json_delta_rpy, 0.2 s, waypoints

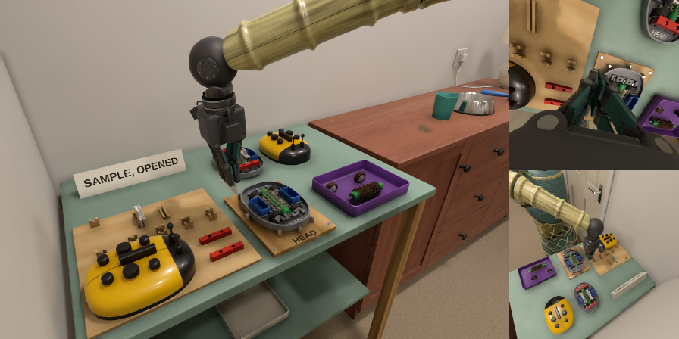R 790 -184 911, -1 -8 -100, -21 -97 8, 2. Camera 336 172 1244, 63 -60 -49, -69 -72 -1

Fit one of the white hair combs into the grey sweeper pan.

{"arm": {"position": {"x": -32.7, "y": -39.5, "z": -0.2}, "rotation": {"roll": -2.2, "pitch": 0.6, "yaw": -0.2}, "grip": 0.00}}
